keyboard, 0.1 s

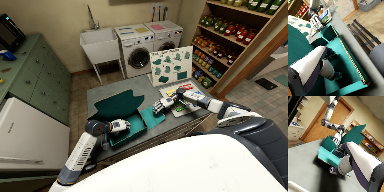R 108 647 340, -56 77 -31, -67 -64 -37, 50, tips 15 14 125, 21 79 125, 4 80 125, -13 80 122, -27 82 109. L -144 666 202, 0 100 1, -87 0 -49, 58, tips 15 -10 125, 21 -83 125, 4 -82 125, -12 -83 122, -28 -86 109. Base. Head -23 53. Camera 683, 0 80 61, 100 0 0

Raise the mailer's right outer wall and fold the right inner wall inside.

R> a5 r18 s2 x1 L> x1 middle 0 -1 -1
